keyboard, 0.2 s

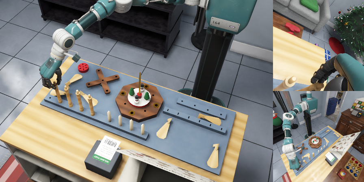R -359 988 838, -1 100 1, -69 0 -72, 13, tips 15 30 125, 24 56 126, 7 59 126, -9 40 66, -22 39 60. Base. Camera 1948, 1 78 63, 100 -1 0

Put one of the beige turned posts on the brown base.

> r1 x13 thumb 1 12 -4 index -1 -4 -2 middle 0 -5 -2 ring 0 0 -3 little 1 0 -3
